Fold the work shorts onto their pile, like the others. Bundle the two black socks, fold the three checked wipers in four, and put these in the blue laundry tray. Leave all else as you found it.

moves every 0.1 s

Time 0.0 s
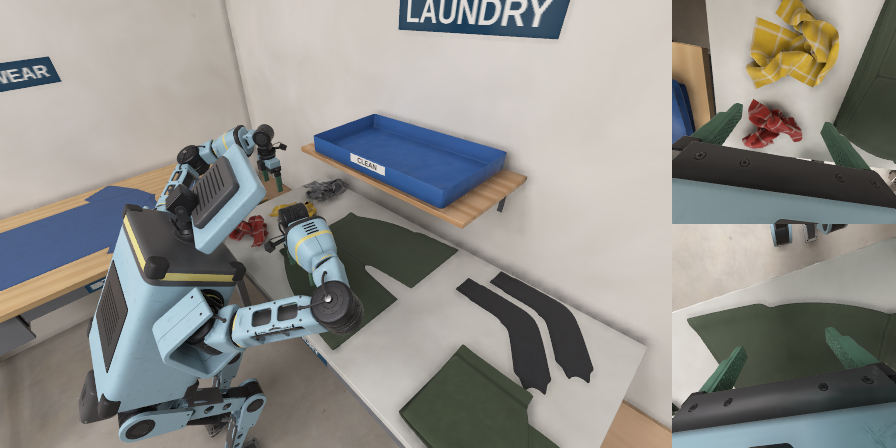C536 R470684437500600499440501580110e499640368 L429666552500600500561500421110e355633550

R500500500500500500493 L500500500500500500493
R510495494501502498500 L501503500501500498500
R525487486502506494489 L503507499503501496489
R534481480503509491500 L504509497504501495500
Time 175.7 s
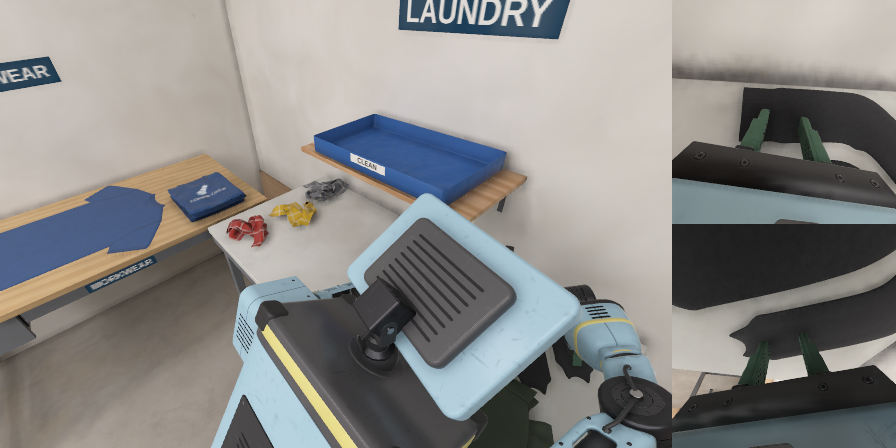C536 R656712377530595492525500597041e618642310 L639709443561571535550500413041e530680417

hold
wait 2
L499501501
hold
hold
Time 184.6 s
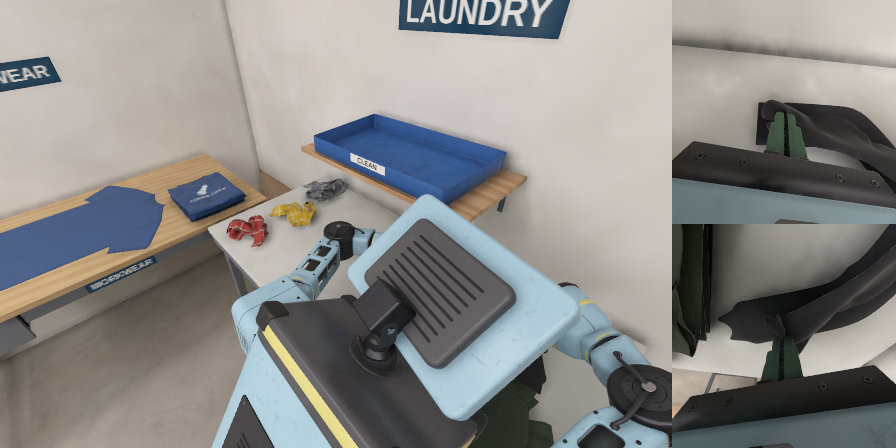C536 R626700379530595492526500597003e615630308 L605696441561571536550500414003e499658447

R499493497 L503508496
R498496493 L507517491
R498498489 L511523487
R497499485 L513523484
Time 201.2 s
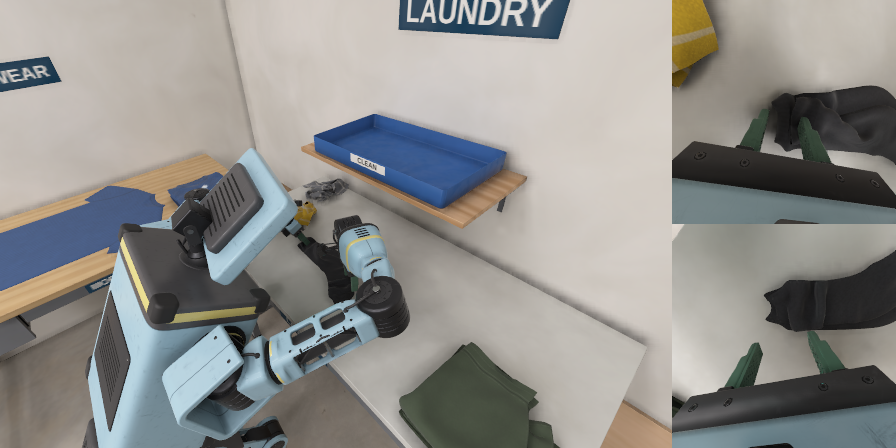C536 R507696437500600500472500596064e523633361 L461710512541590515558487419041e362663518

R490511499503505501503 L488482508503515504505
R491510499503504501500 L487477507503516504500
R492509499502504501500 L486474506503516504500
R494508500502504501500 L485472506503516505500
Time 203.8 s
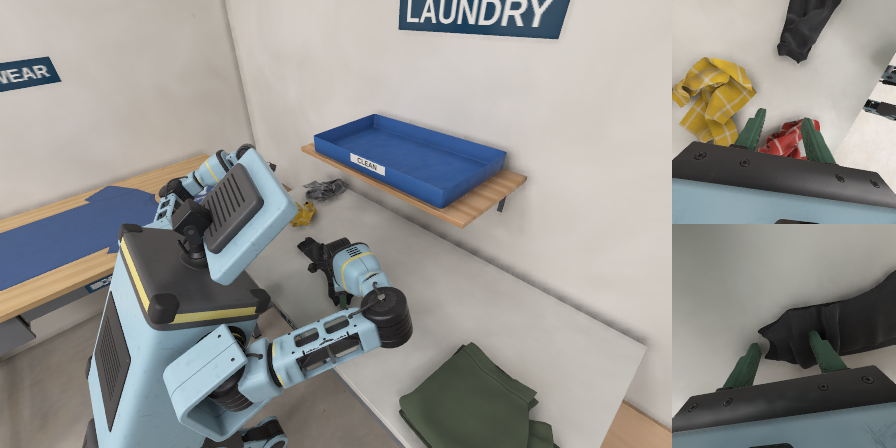C536 R499712436499600509485491598067e525640360 L429675530529594482448500415049e345652515

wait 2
R500501500
R500502500
R500503500
R500503500
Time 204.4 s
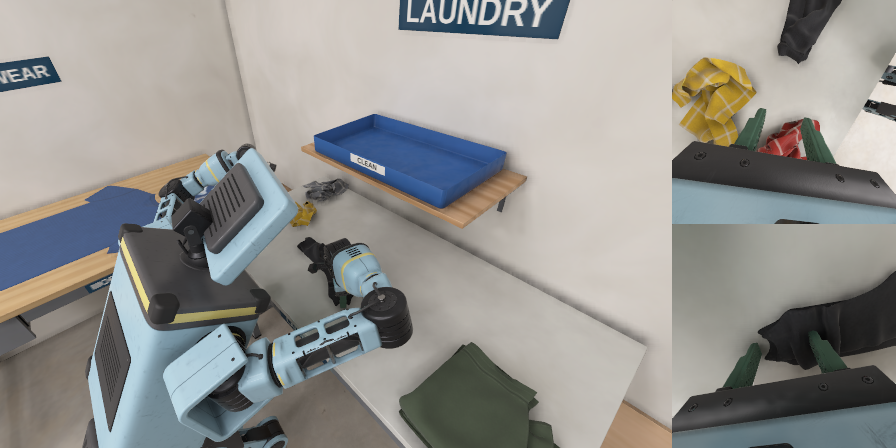C536 R499712436499600509485491599067e525640360 L429675530529594482448500415049e345652515

R500503500
R500503500
R500503500
R500504500
hold
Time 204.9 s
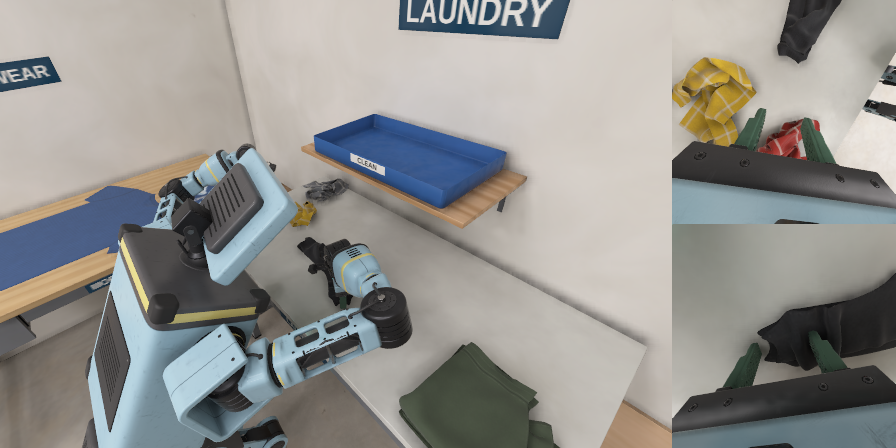C536 R499713436499600508485492599067e525641361 L429675530529594482448500415049e345652515

R500503500
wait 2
R500503501500500500491
hold
R500502503502500501491
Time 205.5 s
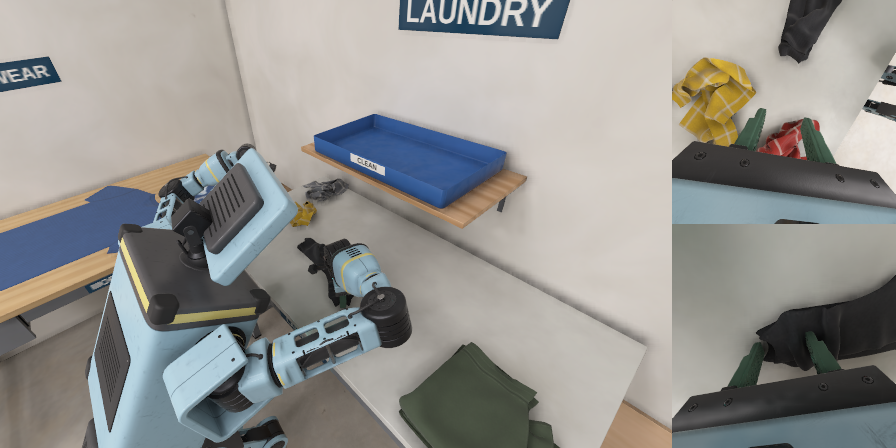C536 R499713435499600507485493599058e525641361 L429675530529594482448500415049e345652515

R499502504
R500502504502500500490
R500502504
R500502503502500500490
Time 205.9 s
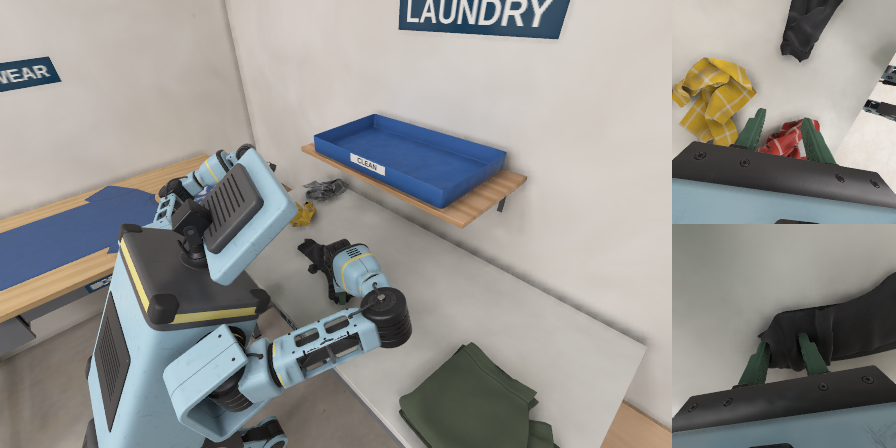C536 R499713436499600509485491598041e525641361 L429675530529594482448500415049e345652515

R500502503502500500490
R500502503502500501492
hold
R499503503502500500490
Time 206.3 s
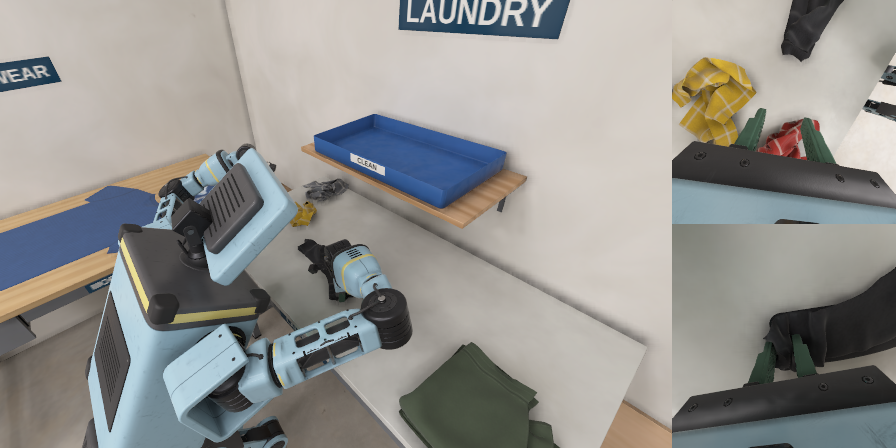C536 R498714437498599511485489598023e525641361 L429675530529594482448500415049e345652515

R499502503502500500490
R500502502502500501490
R500503501501500500495
R500503501500500500494
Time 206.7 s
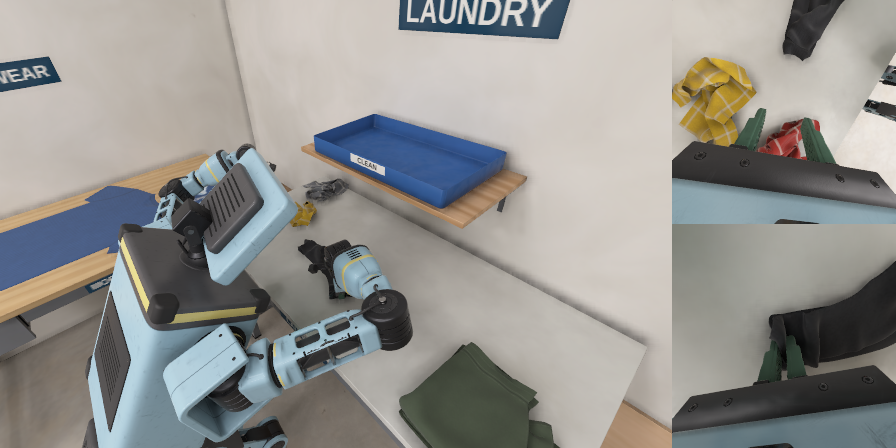C536 R498713438498599514485486598008e526642360 L429675530529594482448500415049e345652516

R500503501
R500503501
hold
hold
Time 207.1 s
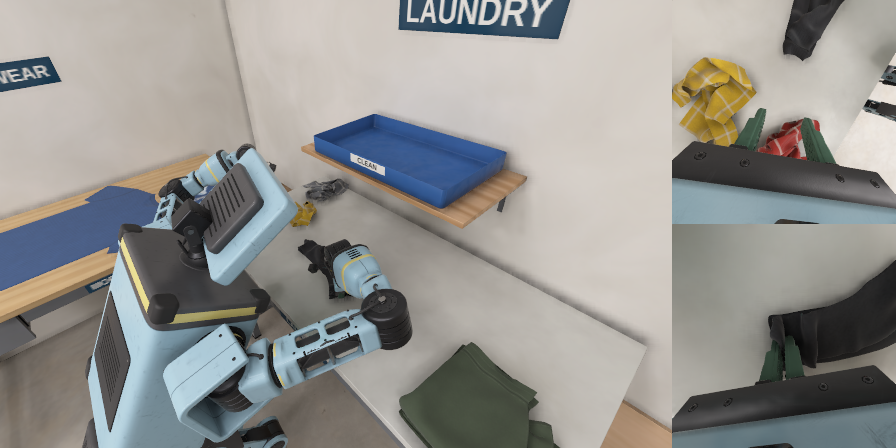C536 R498713439498599514485486598005e525642361 L429675530529594482448500415049e345652515

R500503500500500500490
hold
hold
R500489504495499499500
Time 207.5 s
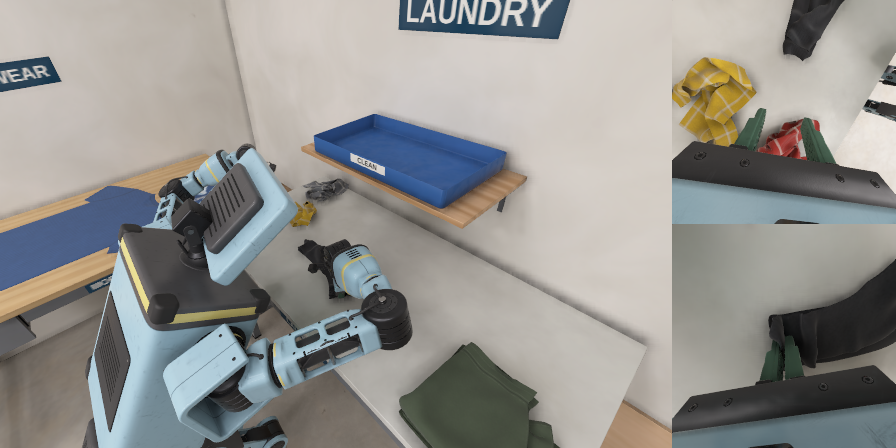C536 R498713439498599513485487598005e525642361 L429675530529594482448500415049e345652515

R499476508491498498500
R498470512490497498500
R497471513490496498500
R496473516492495498500
